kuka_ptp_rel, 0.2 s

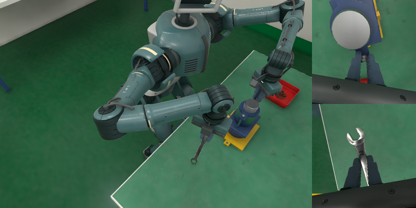R joints 127 65 -106 120 -68 98 -49, 360 -273 233, 0 0 -100, 98 22 0, 13. L joints 113 24 -100 104 110 -85 137, 405 48 190, 0 -1 -100, -87 50 0, 13. Torso joints 333. Base. Camera 488 -670 912, -41 45 -79, 74 68 0

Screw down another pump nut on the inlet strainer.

R: GRIP(0.0)
L: PTP_REL {A1 -0.11, A2 -0.08, A3 -0.01, A4 -0.14, A5 -0.08, A6 0.02, A7 -0.06}
L: GRIP(0.1)
